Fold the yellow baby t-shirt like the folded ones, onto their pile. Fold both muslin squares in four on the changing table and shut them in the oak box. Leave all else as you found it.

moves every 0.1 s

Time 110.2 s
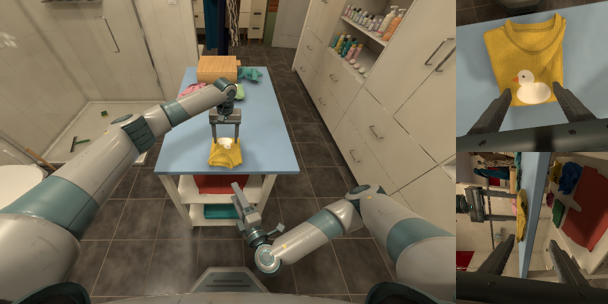C550 R502659334465517592500598482070e600623303 L493653393500600500400500499084e430586336 E500550

L499508499
L499504499
hold
hold
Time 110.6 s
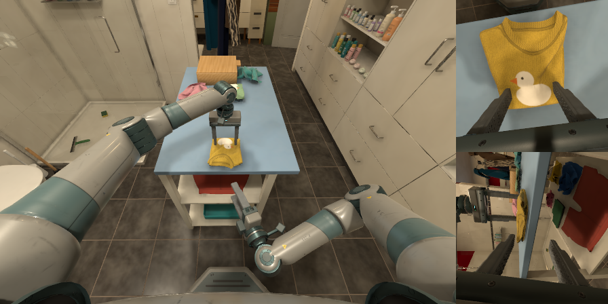C550 R502659334465517592500598482070e600623303 L493656393500600500400500499084e430587335 E500550

hold
L500500499
L500502499
L500503499
L499504499
hold
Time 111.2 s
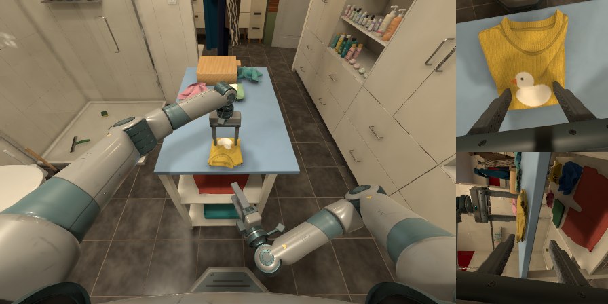C550 R502659334465517592500598482070e600623303 L493657393500600500400500499084e430588335 E500550

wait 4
L500501498
hold
L500502498
L499502499
hold
hold
hold
